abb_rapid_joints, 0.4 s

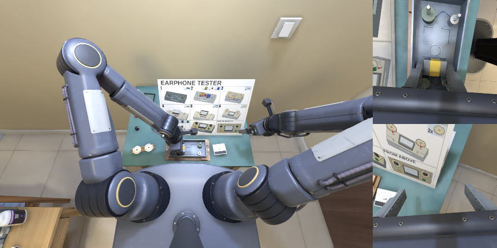R joints 39 20 7 134 53 4 65, 358 -303 905, 39 18 -91, 42 -91 0, 110. L joints 1 60 25 129 86 -29 19, 283 23 821, -5 -20 -98, -100 0 5, 41. Torso joints 569. Base. Head 0 63. Camera 36 -1 1562, 45 0 -89, 0 -100 0
T_ROB_R: MoveAbsJ [39.3,19.9,7.2,134.3,53.1,3.5,65.4], vmax, fine, tool0;
T_ROB_R: g_MoveTo 110.0;
T_ROB_L: MoveAbsJ [1.2,60.3,24.8,129.3,86.4,-28.9,18.8], vmax, fine, tool0;
T_ROB_L: g_MoveTo 41.2;
Set_torso [568.9];
Set_base [0.0,0.0,0.0];
Set_head [0.0,63.0];

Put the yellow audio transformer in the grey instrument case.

T_ROB_L: MoveAbsJ [1.1,61.5,24.1,129.0,83.9,-28.7,20.6], vmax, fine, tool0;
T_ROB_L: g_MoveTo 31.3;
Set_base [0.1,0.0,0.0];
